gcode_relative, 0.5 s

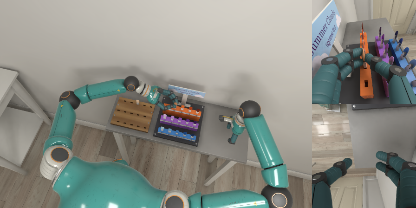R 454 -371 180, 1 0 -100, 99 11 1, 44, tips 0 -31 145, 12 30 146, -12 31 147. L 532 -87 127, 11 -89 -45, -99 -4 -16, 0, tips 0 9 145, 12 -9 146, -12 -8 147. Base. Camera -31 -174 1198, 44 14 -89, 34 -94 2

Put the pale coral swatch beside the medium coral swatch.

T1 G91 G1 X0.0 Y0.0 Z0.0 A0.0 B0.0 C0.0 S44.6
T2 G91 G1 X0.2 Y-0.2 Z-7.8 A0.0 B0.0 C0.0 S0.0
